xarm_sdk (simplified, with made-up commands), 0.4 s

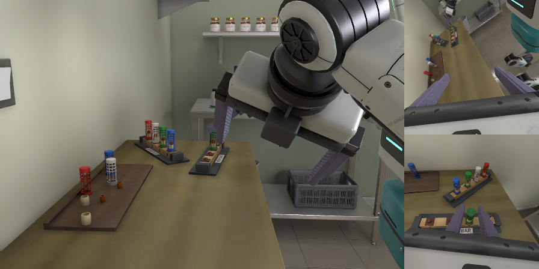R 579 -401 956, 78 -13 -62, -16 -99 -1, 36. L 387 258 1059, 17 -76 -62, -93 8 -35, 128. Base. Camera 380 747 1196, 20 -95 -22, -98 -20 0
right.set_servo_cartesian([578.8, -400.9, 956.3, -179.5, -51.9, -9.8])
right.set_gripper_position(239)
left.set_servo_cartesian([387.4, 257.8, 1059.4, -150.3, -44.3, -116.5])
left.set_gripper_position(850)
base.move(0.0, 0.0, 0.0)

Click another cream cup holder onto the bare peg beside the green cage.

right.set_servo_cartesian([598.0, -336.7, 984.4, -179.5, -52.8, -6.2])
left.set_servo_cartesian([387.3, 257.9, 1059.2, -150.3, -44.3, -116.5])
base.move(-0.1, 0.0, 0.0)
